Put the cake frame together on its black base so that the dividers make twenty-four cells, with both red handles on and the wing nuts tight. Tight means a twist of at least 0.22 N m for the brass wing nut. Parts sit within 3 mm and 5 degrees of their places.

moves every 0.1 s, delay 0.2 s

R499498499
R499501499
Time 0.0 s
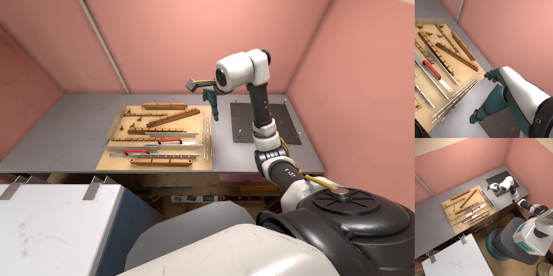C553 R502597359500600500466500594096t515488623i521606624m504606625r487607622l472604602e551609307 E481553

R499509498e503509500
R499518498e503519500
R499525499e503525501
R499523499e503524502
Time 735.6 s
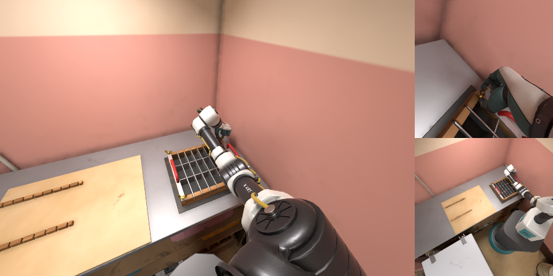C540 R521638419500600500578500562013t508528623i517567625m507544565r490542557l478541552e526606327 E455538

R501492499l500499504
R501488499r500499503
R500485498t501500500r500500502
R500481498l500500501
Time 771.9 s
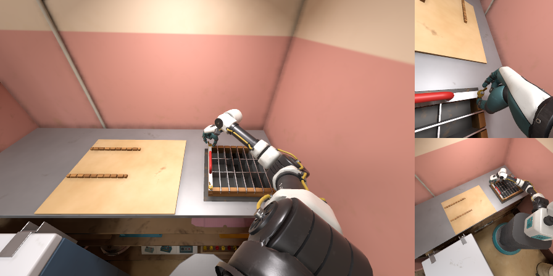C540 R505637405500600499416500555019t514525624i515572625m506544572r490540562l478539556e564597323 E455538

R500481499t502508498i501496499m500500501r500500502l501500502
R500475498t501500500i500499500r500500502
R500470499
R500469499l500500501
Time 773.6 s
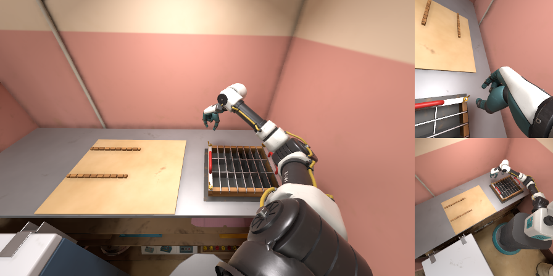C540 R504606405500600500417500556017t515525624i515569626m506543574r490540566l479539560e566584329 E455538

R442495489500514500500
R441497488500515499500
R442499487501515499500
R442499487501515500500
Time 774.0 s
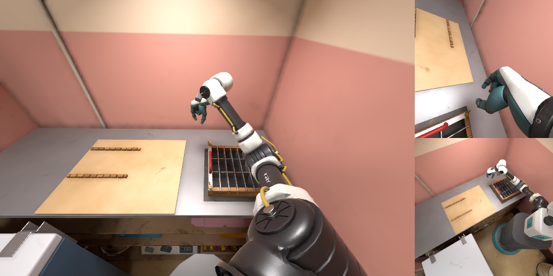C540 R484597401499600500428500569017t515525624i515569626m506543574r490540566l479539560e534598332 E455538

R443499487500515500500
R447498488500514499500
R466499492501509499500
R487499496
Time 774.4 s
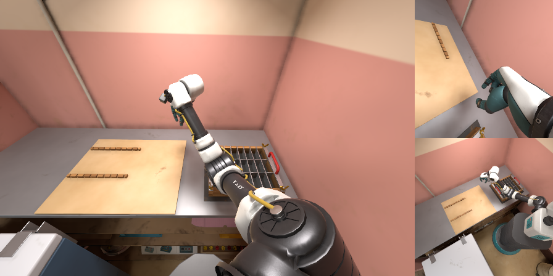C540 R464597397499600500442500582017t515525624i515569626m506543574r490540566l479539560e509602327 E455538

hold
hold
hold
hold
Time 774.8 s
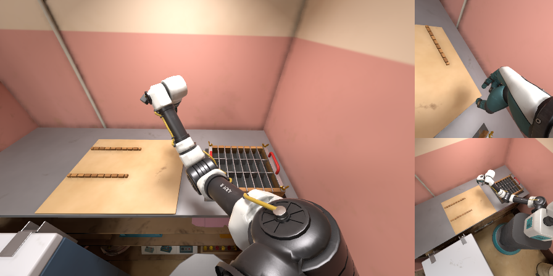C540 R455597395500600501449499586017t515525624i515569626m506543574r490540566l479539560e498602324 E455538

hold
R499498498
hold
hold
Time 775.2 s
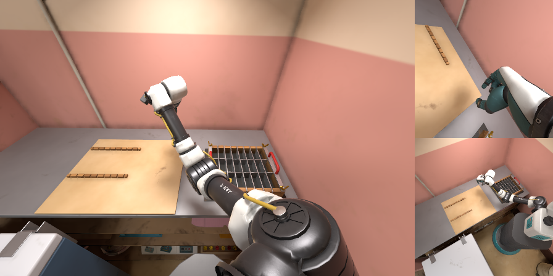C540 R455597395500600501449499586017t515525624i515569626m506543574r490540566l479539560e498602323 E455538

hold
Rt500499500i500502500m500500501
Rt500491502i500511502m499501511r500499505l500499501
Rt500478502i502523502m498510532r499501525l501497513
Rt500471500i504529499m497538546r497527550l499509538
Rt500473497i502521497m498559536r496558548l494542546
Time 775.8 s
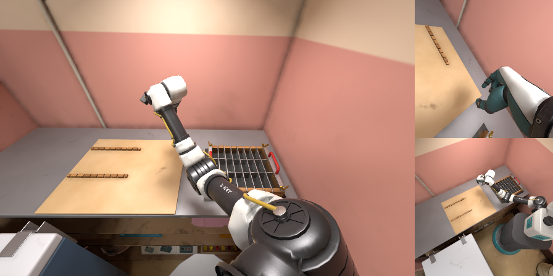C540 R455597395500600501449499586021t515522625i515573626m506543578r490540567l479539560e497602323 E455538

Ri504513497m500550516r498558527l491562527
Rm501526502r500539504l495549504
Rm500509499r501517498l499526493
Rl500510496
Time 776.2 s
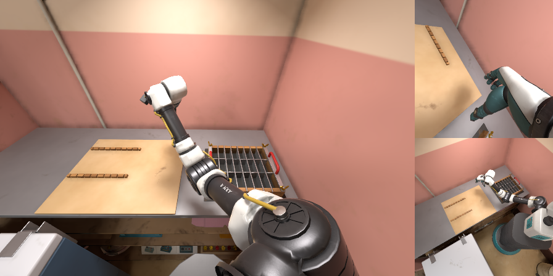C540 R455597395500600501449499586095t515490624i519603625m504598626r487590624l473577610e497602323 E455538

Rm500501500l500505498
Rl500502499
hold
hold
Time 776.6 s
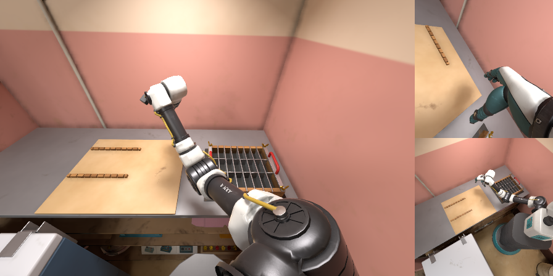C540 R455597395500600501449499586096t515488623i521606624m504606625r488606622l472604603e497602323 E455538

hold
hold
hold
hold
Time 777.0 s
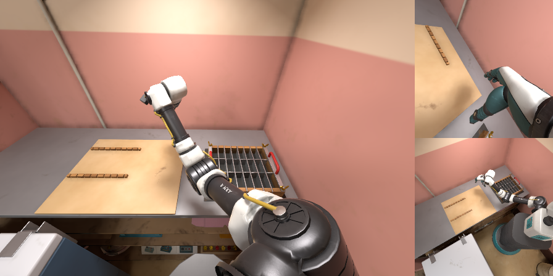C540 R455597395500600501449499586096t515488623i521606624m504606625r488606622l472602603e497602323 E455538

hold
hold
hold
hold
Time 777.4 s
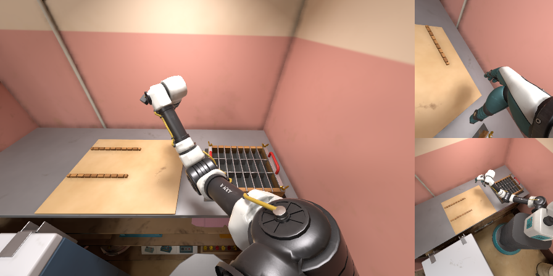C540 R455597395500600501449499586096t515488623i521606624m504606625r488606622l472602603e497602323 E455538

done
